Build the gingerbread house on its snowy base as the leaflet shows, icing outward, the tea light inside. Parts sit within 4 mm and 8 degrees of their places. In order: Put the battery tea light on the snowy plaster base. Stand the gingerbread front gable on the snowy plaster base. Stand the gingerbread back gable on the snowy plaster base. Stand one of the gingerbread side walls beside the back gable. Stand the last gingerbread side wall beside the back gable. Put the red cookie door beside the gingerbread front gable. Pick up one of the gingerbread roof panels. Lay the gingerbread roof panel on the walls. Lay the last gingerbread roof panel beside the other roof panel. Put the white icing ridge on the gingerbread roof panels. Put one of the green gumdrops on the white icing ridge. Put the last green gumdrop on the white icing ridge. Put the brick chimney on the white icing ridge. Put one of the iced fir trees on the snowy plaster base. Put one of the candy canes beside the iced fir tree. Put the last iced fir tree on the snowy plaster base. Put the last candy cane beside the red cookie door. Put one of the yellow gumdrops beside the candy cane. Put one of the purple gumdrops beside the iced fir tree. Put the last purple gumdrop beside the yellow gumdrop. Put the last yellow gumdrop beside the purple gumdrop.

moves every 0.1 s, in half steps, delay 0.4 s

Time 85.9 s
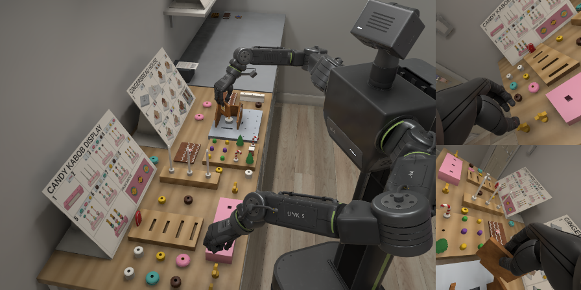C539 R503703575496600496421495439003t513532604i517548606m503547605r492534556l482533550e595665596 L497703398500600501600500493017t513475604i520445605m505446605r492466556l482467550e578631356

R504532499
R504514499500500500500
hold
hold
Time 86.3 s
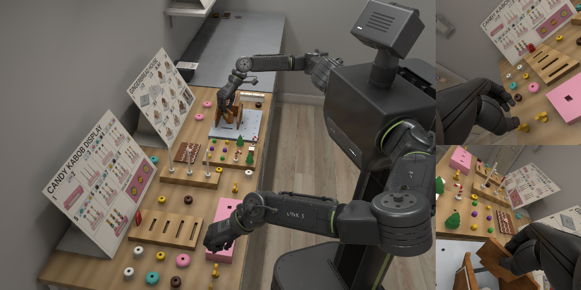C539 R505716581497600497423495436003t513532604i517548606m503547605r492534556l482533550e597668595 L497703397500600501600500493017t513475604i520445605m505446605r492466556l482467550e578631356

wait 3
R501496496
hold
R502498495
hold
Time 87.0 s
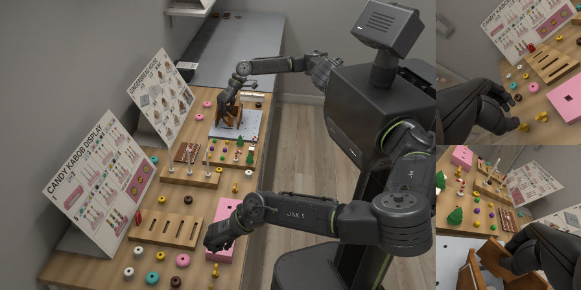C539 R506719581497600497423496436003t513532604i517548606m503547605r492534556l482533550e597668595 L497703397500600501600500493017t513475604i520445605m505446605r492466556l482467550e578631356

hold
R502498499
R502498499500498500500
R503500501496488501500
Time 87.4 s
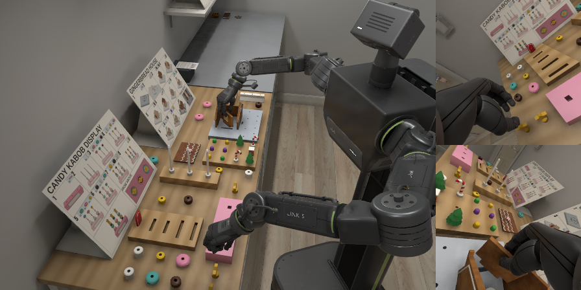C539 R505719580497600497423496436003t513532604i517548606m503547605r492534556l482533550e596668595 L497703397500600501600500493017t513475604i520445605m505446605r492466556l482467550e578631356

R503500503491474503500
R505502502487466505500
R505504502485462505500
R503504503491460503500
R503506501494458502500e454478507
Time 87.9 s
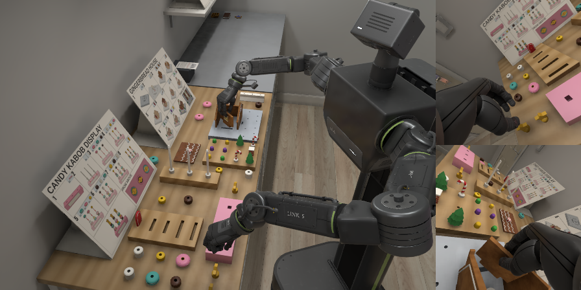C539 R506719580497600496426495433003t513532604i517548606m503547605r492534556l482533550e596668595 L497703397500600501600500493017t513475604i520445605m505446605r492466556l482467550e578631356

R502506499498456501500e451460511
R502506499500456500500
R500504500500456500500e437452507
R500504500500456500500e434450504
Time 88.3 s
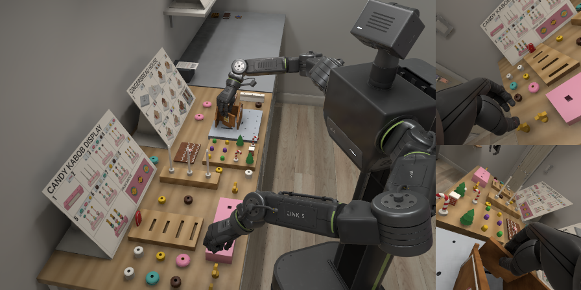C539 R506720581496599487443488419003t513532604i517548606m503547605r492534556l482533550e592670595 L497703398500600501600500493017t513475604i520445605m505446605r492466556l482467550e578631356

R501502497500456500500e435442501
R501504497503458501500
R501502497503472501500
R502504499500486500500e469476496
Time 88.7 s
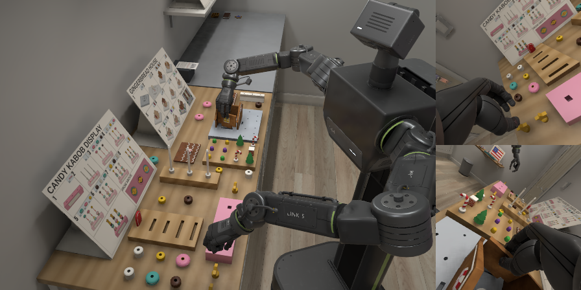C539 R506721581500599486466487407003t513532604i517548606m503547605r492534556l482533550e583663596 L497703398500600501600500493017t513475604i520445605m505446605r492466556l482467550e578631356

R502504499500496500500
R504506501
R502506499
R504506499e487488500
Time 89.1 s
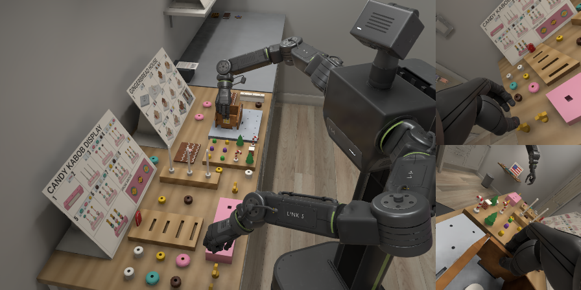C539 R506722581502599487487487402003t513532604i517548606m503547605r492534556l482533550e573655596 L497703397500600501600500493017t513475604i520445605m505446605r492466556l482467550e578631356

R501508497
R504510499
R501508497
R502508499
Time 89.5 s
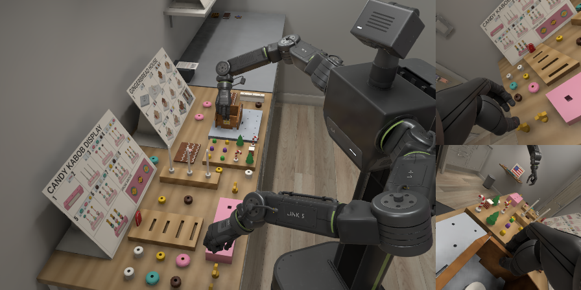C539 R506724581502599487488487402003t513532604i517548606m503547605r492534556l482533550e571653596 L497703398500600501600500493017t513475604i520445605m505446605r492466556l482467550e578631356

hold
hold
hold
hold
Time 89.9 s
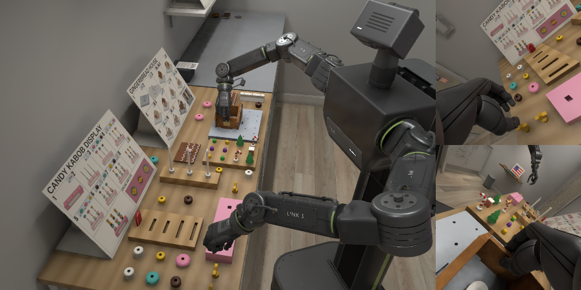C539 R506726581502599487488487402003t513532604i517548606m503547605r492534556l482533550e569652596 L497703397500600501600500493017t513475604i520445605m505446605r492466556l482467550e578631356

R504498499t499502500i500496499m501500500
R504500499t500501500i500499500m500499500
Rt500499500i500501500m500501500
Ri499502500m499501500
Rt500499499i499503499m499502499
